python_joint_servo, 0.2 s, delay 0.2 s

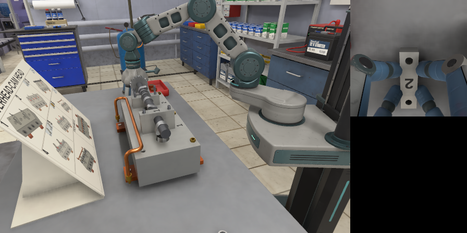R joints 43 -42 34 85 0 61 -68, 627 -119 24, 0 0 -100, 40 92 0, 31, tips 0 -24 156, 26 0 157, 0 26 156, -25 0 156. Torso joints 545. Base. Camera 386 738 413, 8 -88 -47, -100 -8 -3
arm.servo_j([0.743, -0.727, 0.593, 1.487, -0.001, 1.059, -1.179])
arm.gripper.move(0.031)
arm.move_thumb(0.000, -0.024, 0.156)
arm.move_index(0.026, 0.000, 0.157)
arm.move_middle(0.000, 0.026, 0.156)
arm.move_ring(-0.025, 0.000, 0.156)
torso.move(0.545)
base.move(0.000, 0.000, 0.000)

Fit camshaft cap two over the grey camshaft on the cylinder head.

arm.servo_j([0.732, -0.713, 0.555, 1.461, -0.001, 1.123, -1.182])
arm.gripper.move(0.016)
arm.move_thumb(0.000, 0.007, 0.137)
arm.move_index(-0.020, 0.000, 0.121)
arm.move_middle(0.000, -0.019, 0.123)
arm.move_ring(0.018, 0.000, 0.124)
